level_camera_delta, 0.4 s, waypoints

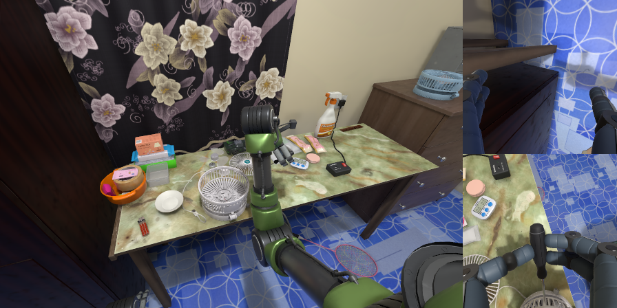R 188 421 528, 57 82 3, 9 -2 -100, 10, tips 0 -14 128, 12 13 130, -12 13 130. L -318 915 213, -14 87 48, 23 50 -83, 126, tips 0 75 145, 12 -74 147, -12 -74 147. Camera 1354, 0 61 80, 100 0 0

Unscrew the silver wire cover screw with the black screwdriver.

R408452464483518445490t500513492i500489494m500488494 L500500500
